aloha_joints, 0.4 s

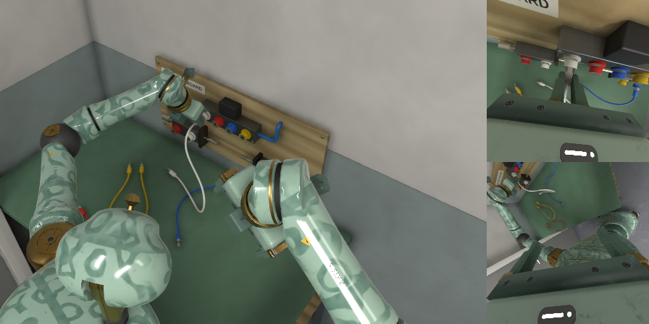R joints 145 29 -66 96 -82 111 -127, 325 -30 1327, 12 52 -85, 4 -86 -52, 110. L joints 109 71 -85 83 -130 89 3, 600 525 1024, 49 14 -86, 29 -96 1, 12. Torso joints 247. Base. Camera 8 -418 1943, 45 55 -70, 79 -62 2
[1.897, 1.240, -1.484, 1.449, -2.263, 1.559, 0.054, 0.11, 2.537, 0.504, -1.157, 1.676, -1.433, 1.931, -2.214, 1.00, 0.247, 0.000, 0.000, 0.000]

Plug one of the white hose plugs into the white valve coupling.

[1.895, 1.254, -1.479, 1.477, -2.278, 1.550, 0.072, 0.00, 2.537, 0.504, -1.158, 1.675, -1.433, 1.931, -2.216, 1.00, 0.247, 0.001, 0.000, -0.002]
